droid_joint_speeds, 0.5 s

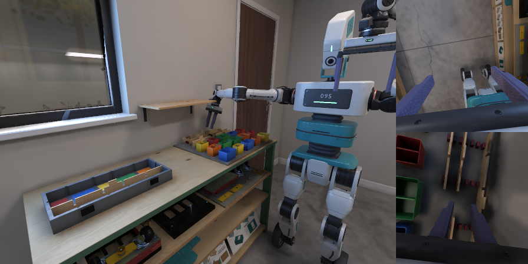R joints 96 30 91 88 -79 -87 -121, 248 -717 109, 25 -11 -96, 2 -99 12, 36. L joints 152 23 -124 79 -36 100 -136, 414 150 413, 0 0 -100, 0 -100 0, 128. Torso joints 385. Base. Camera 1285 224 443, -67 -69 -26, -71 70 -2

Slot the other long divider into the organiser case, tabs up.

[-0.05, 0.27, 0.08, -0.49, 0.01, 0.11, 0.20, 0.72, 0.00, 0.00, 0.00, 0.01, 0.00, -0.01, 0.00, 0.00, 0.002, 0.000, 0.000, 0.000]
